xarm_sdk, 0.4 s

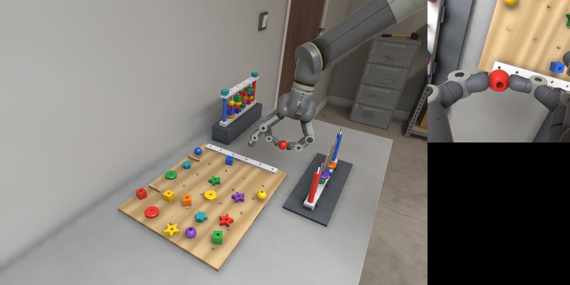R 619 -220 133, 13 17 -98, 97 17 16, 22, tips 0 -23 158, 30 95 176, 0 22 159, -30 96 176. Base. Camera 469 536 595, 40 -76 -52, -88 -47 1
arm.set_servo_cartesian([619.2, -219.9, 132.9, 171.0, -8.3, 101.3])
arm.set_gripper_position(123)
arm.move_thumb(0.0, -23.4, 157.8)
arm.move_index(30.3, 94.8, 176.1)
arm.move_middle(0.0, 22.0, 159.4)
arm.move_ring(-30.3, 95.7, 176.3)
base.move(0.0, 0.0, 0.0)

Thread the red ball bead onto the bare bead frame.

arm.set_servo_cartesian([532.3, -262.2, 153.0, 171.4, -8.7, 89.0])
arm.set_gripper_position(41)
arm.move_thumb(0.0, -17.6, 155.4)
arm.move_index(30.3, 94.5, 176.1)
arm.move_middle(0.0, 13.1, 156.1)
arm.move_ring(-30.3, 96.2, 175.6)
